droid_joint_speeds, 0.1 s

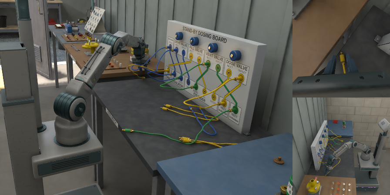R joints -31 47 14 58 -16 51 8, 653 449 60, 36 24 -90, 61 -79 3, 28. Torso joints 331. Base. Camera -188 -1175 604, 44 82 -37, 89 -46 4

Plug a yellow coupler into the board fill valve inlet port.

[0.01, 0.02, -0.01, 0.05, 0.00, -0.06, 0.00, 0.75, 0.000, 0.000, 0.000, 0.00]
